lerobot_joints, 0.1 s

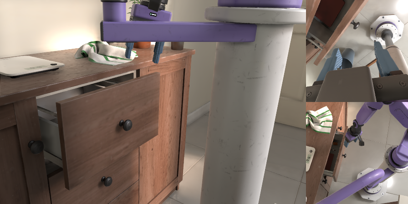R joints 60 -108 41 124 49 10 -5, 270 154 859, 0 20 -98, 8 -98 -20, 66. Camera -417 238 980, 93 -16 -34, -16 -99 2
{"j1.pos": 60.0, "j2.pos": -108.1, "j3.pos": 40.7, "j4.pos": 124.3, "j5.pos": 49.3, "j6.pos": 10.1, "j7.pos": -4.7, "grip.pos": 70}

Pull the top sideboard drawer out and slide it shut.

{"j1.pos": 63.8, "j2.pos": -109.6, "j3.pos": 41.9, "j4.pos": 124.8, "j5.pos": 69.9, "j6.pos": 10.6, "j7.pos": -29.0, "grip.pos": 70}
